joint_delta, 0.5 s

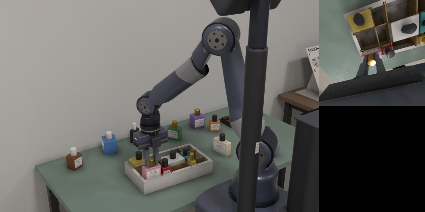R joints -36 25 106 0 49 39, 353 210 109, -1 0 -100, -7 -100 0, 22. Torso joints 518. Base. Camera -799 908 899, 77 -49 -39, -55 -84 -2

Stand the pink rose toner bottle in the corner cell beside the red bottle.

R501516507500477499478 B500500500
